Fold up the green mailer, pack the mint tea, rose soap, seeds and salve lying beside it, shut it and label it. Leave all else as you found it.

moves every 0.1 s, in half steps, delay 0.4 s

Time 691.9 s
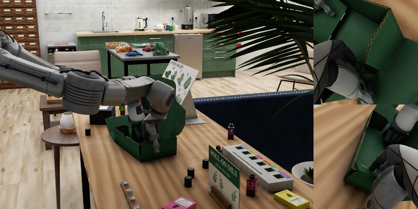C515 R492626575505599488465513593061t510500634i512609634m506547578r489544572e448553492 L476638640513595527468478592000t518460623i520446622m507451568r489453561e387582689

Ri507487503 Lt503474487
Ri506487502 Lt503474487
Ri505487501 Lt503474487
Ri505486501 Lt503474487
Ri504486500 Lt503474487
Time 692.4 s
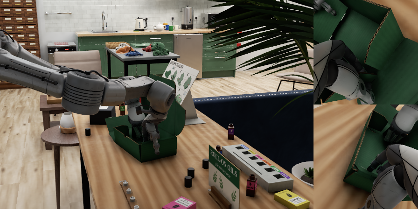C515 R492626575505599488465513593057t510500634i518601636m507547579r489544572e448553492 L476638640513595527468478592000t518460623i520446622m507451568r489453561e387582689

Ri503486500 Lt503474487
Ri503486499 Lt503474487
Ri502486498 Lt503474487
Ri501487498 Lt503474488
R499506496i499489498 Lt503474488
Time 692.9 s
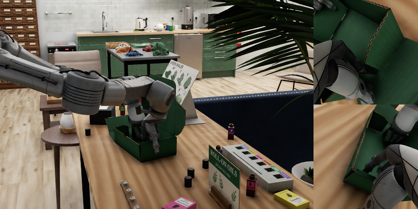C515 R492626575505599488465513593049t510500634i526585637m507547580r489544572e448553492 L476638640513595527468478592000t518460623i520446621m507451568r489453561e387582689

Ri499492499 Lt503474488
Ri498494499 Lt503474487
R498508494 Lt503474487
R500514493497500499500 Lt503474487
R500518493494500499500i499494499 Lt503474488
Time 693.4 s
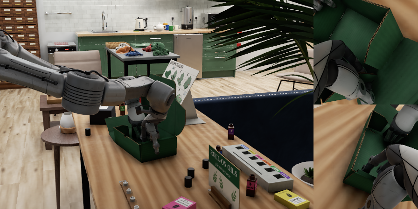C515 R492626575505599488465513593045t510500634i528576637m507547580r489544572e448553492 L476638640513595527468478592000t518460623i520446621m507451568r489453561e387582689

R501524490m500500502 Lt503474488
R501528490i499492499 Lt503474487
R501530487493500500500 Lt503474487
R503530486 Lt503474487
R502530484 Lt503474488
Rm500501504 Lt503474488
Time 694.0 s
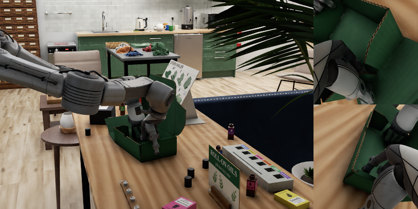C515 R492626576506599488465514593044t510501634i528575636m507547577r489544572e448554493 L476638640513595527469478592000t518460623i520446621m507451568r489452561e387582689

Lt503474487
Rt500498500i499497499m500500505 Lt503474487
R501522487t500502500i488521499 Lt503474487
R502516492t501506500 Lt503474488
R502510499t502509498 Lt503474488
R502504503t501505499i497502499e506494516 Lt503474488
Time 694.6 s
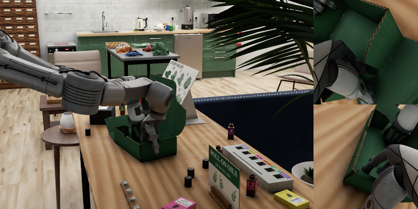C515 R491627576507599487465515593044t510500634i528574636m507547575r489544572e449554493 L476638640513595527469478592000t518460623i520446621m507451568r489452561e387582689

R502494506t500507500i500488496m500500502r500500498 Lt503474487
R498486508t500517500i502477493m500501499r500500497 Lt502474487
R503476512492498498500t501529497i503471491m500500496r500500497 Lt502474488
R514466514480492492500t501523497i502483495r500500497 Lt502474488
R512466525477492491500t498485499i498521503m500500504r500500503 Lt502475488
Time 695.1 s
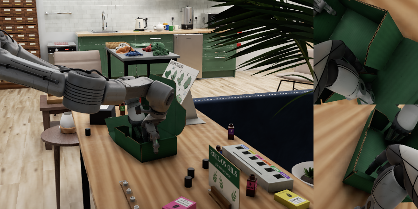C515 R492626576506599485465516592043t512509633i516589635m507547579r489544571e449552494 L477638640513595527468478592000t518460623i520446621m507451568r489453561e387582689

R503470544484496494500t496478499i497531504 Lt502475487
R488476561493502497500i498524502r500500503 Lt502475487
R475480574503508501500t499494498i500505500 Lt502475488
R469490576511510502500i500497500e503506541 Lt502475488
R471500572517510503500 Lt502475488
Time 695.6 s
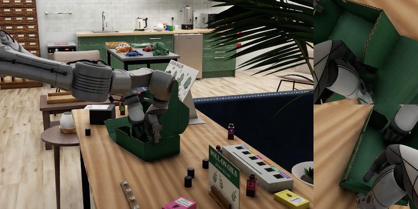C515 R495619583511595472462530588034t513517632i516587632m507547579r489543571e453547505 L477638640513595527468478592000t518460623i520446621m507451568r489453561e386582689

R480520549524510508500 Lt502475488
R491548518531510510500 Lt502475488
R496562498530508509500 Lt502475488
R500562493523506506500 Lt502475488
R499554496515504504500 Lt502475488
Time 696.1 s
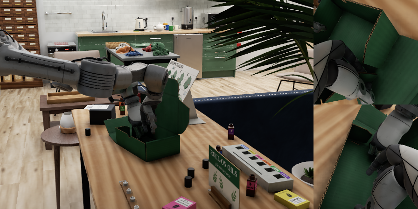C515 R489619602506598482469519593042t512511630i516592632m507547580r489544571e453550513 L476638640513595527468479592000t518460623i520446621m507451568r489453561e386582689

R498544497 Lt502475488
R497528499 Lt502475488
R497512499502500499500 Lt502475488
Lt502475488
Lt502475488
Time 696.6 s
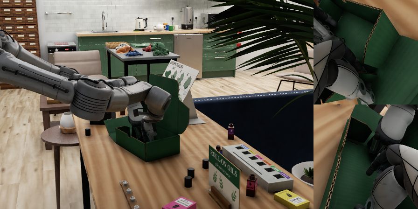C515 R488634602499600500473500596042t512511630i516591632m507547580r489544571e449563509 L476638640513595527468478592000t518460623i520446621m507451568r489453561e386582689

Lt502475488
R497502499 Lt502475488
R496508498 Lt502475488
R496512498 Lt502475488
R496514498 Lt502475488
R496520498 Lt502475488
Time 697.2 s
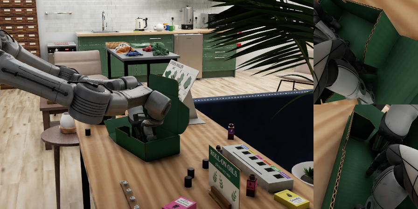C515 R488636602500600500473500596042t512511630i516591632m507547580r489544571e449565509 L477638640513595527468478592000t518460623i520446621m507451568r489453561e386582689

R495524496 Lt502475488
R495526496 Lt502475488
Ri501499501 Lt502475488
Rt500500501 Lt502475488
Lt502475488
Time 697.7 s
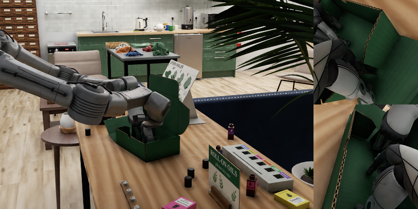C515 R488637602501600500473500596042t512511630i516591631m507547580r489544571e448565510 L476638640513595527468478592000t518460623i520446621m507451568r489453561e387582689

Lt502476488i504517488
R495528496 L499498498t501488495i502509495
R495532496 L499496498t500501500i500501500r500500501
L499492498i500499500r500499500
L499486498r500499500
L501480497t500500499i499499499r500500499
L501474497t500501499i499498499r500501500
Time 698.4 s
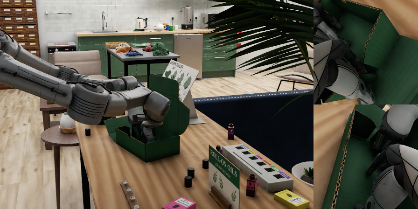C515 R488637602501600500474500596042t512511631i516591632m507547580r489544571e448565510 L476638640513595527468478592000t518461623i521445622m507451568r489453561e387582689

L499462498t500504499i499494500m500500501r500501501
Rt500499500 L498448497t499508499i499489502m500502505r500502505
Ri501499501 L493434497t499509499i498487502m500504506r500501506
L491422494t498510500i498486502m500500507r500501505
L484424498498494501500t498509500i498487500m499500507r500502505
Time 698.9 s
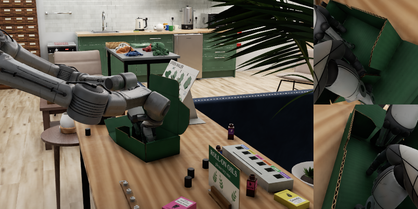C515 R488637602501600500474500596042t512511631i516591632m507547580r489544571e448566510 L476631639514595527468479592001t517464623i520442621m507451568r489453561e387580690

L476436504494484502500t498510501i498488500
L471454507490474499500t498510505i499489504r500502503
Rt500500501 L467478512488470501500t497512508i499490507m500500501
L467492515487468499500t497514510i500493509r500500501
Rt500501501 L467496515487466499500t498509506i500490507
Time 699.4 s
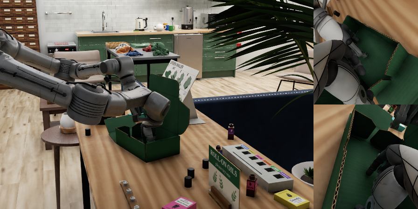C515 R488637602501600500474500596043t512510630i516591632m507547580r489544571e448566510 L472612639513596525463481591025t515479622i517421623m506453579r489456570e387573696

L467496515487466499500t498509503i500490505
L468496514487468499500t498509501i500488502
L467498515487468499500t498510500i500489501
Ri501499502 L467498515487466499500t498510499i500490499
Rt500500499 L467496515487466499500t499508499i501493499
